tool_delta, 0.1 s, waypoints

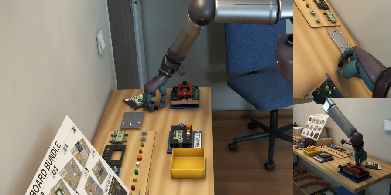R -35 920 1769, 0 100 0, -94 0 -35, 26, tips 14 26 124, 23 67 125, 6 67 125, -10 41 60, -22 40 54. Base. Camera 1756, -4 44 90, 100 8 0

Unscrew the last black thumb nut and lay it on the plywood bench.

R500500498500500498501t500499500i500501500m501500500r500501503l500500503 B500500500
